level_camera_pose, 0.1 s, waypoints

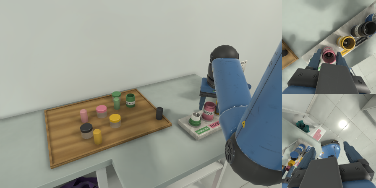R 664 270 692, 0 100 0, 97 0 -24, 94. L 267 399 585, 8 97 25, 96 -1 -29, 51. Base. Camera 475, 0 51 86, 100 -1 0
R666568423500600500597500476094 L567600396508597525596499471051 B500500500

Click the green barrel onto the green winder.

R666567423500600500597500477094 L566592397508597525596500471051 B500499500
